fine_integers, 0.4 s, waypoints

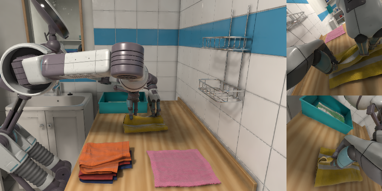R 568 7 77, -6 -14 -99, 39 91 -16, 0, tips 21 41 154, 29 61 154, 6 62 155. L 717 14 76, 1 -15 -99, -10 98 -15, 0, tips 20 -43 153, 30 -62 155, 6 -61 153. Base. Camera 365 -1188 543, 22 94 -26, 97 -22 1
56762,723,7685,-6313,-30373,2392,32,2069,4094,15438,2869,6110,15419,597,6221,15463,71668,1390,7642,-1623,31279,-2375,0,2018,-4346,15305,3007,-6152,15460,615,-6100,15309,0,0,0

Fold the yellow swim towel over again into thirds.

56372,-2519,10277,-6980,-30351,1646,0,2443,7278,14306,2897,4403,14647,667,5321,14980,71295,-2354,10679,-1376,31333,-1620,0,2446,-7015,14311,2877,-4350,14609,664,-5485,14990,-7,-8,3
